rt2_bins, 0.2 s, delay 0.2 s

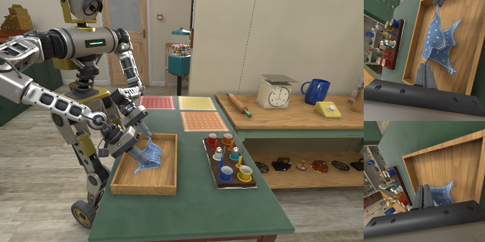R 542 -244 83, 59 32 -75, -65 -36 -67, 2. L 460 -96 81, 73 -3 -69, -65 -36 -67, 2. Base. Camera 907 -696 543, -38 80 -46, 89 45 4

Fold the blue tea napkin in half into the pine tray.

0 123 125 121 126 132 130 252 122 124 122 124 133 130 255 128 128 128
